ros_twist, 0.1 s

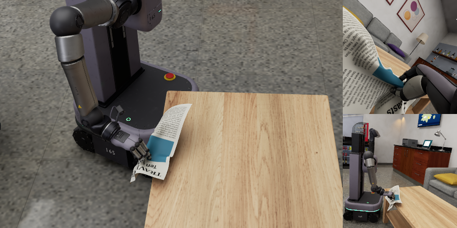R 372 -447 471, 51 17 -84, 85 -21 48, 1, tips 13 28 104, 13 48 105, 5 37 60, -9 34 53. Camera 1108 -1379 1699, -42 61 -67, 85 53 -5

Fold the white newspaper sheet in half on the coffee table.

twist: {linear: {x: -0.045, y: -0.013, z: -0.007}, angular: {x: -0.04, y: -0.43, z: 0.55}}
gripper: {position: 0.002}
thumb: {thumb_x: 0.000, thumb_y: 0.000, thumb_z: 0.000}
index: {index_x: 0.000, index_y: 0.000, index_z: 0.000}
middle: {middle_x: 0.000, middle_y: 0.000, middle_z: 0.000}
ring: {ring_x: 0.000, ring_y: 0.000, ring_z: 0.000}
